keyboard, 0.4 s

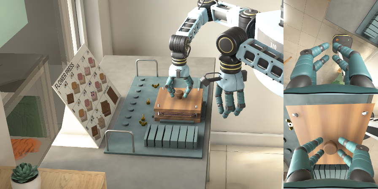R 111 931 1757, -1 100 -1, 98 1 -18, 36, tips 19 -26 131, 19 27 131, -19 26 131, -19 -26 131. L 223 712 1215, 0 100 0, -27 0 96, 8, tips 19 12 131, 19 -12 131, -19 -12 131, -19 12 131. Base. Camera 1028, -2 47 88, 100 5 0

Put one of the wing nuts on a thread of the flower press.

R> a28 r38 w14 l2 x22 thumb 1 12 0 index 0 -11 0 middle 0 -12 0 ring 0 12 0
